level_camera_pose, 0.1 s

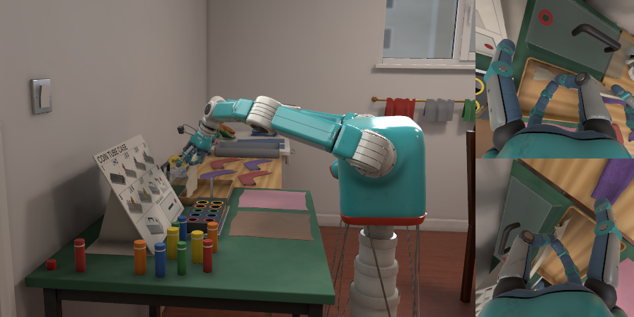R -158 331 1830, -39 92 4, 86 38 -33, 0, tips 0 -10 120, 75 0 122, 0 1 118, -75 0 122. L -170 331 1639, -45 88 14, -77 -47 44, 0, tips 0 10 120, 75 0 121, 0 -1 118, -75 0 122. Base. Camera 481, 0 19 98, 100 -1 0
R461583708461592504586538467000t500500500i500500500m500500500r500500500 L458583660455588514423453544000t500500500i500500500m500500500r500500500 B500500500

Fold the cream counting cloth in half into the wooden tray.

R460583708t500528474m500467459 L457583660454588514423453544000t500485491m500520484
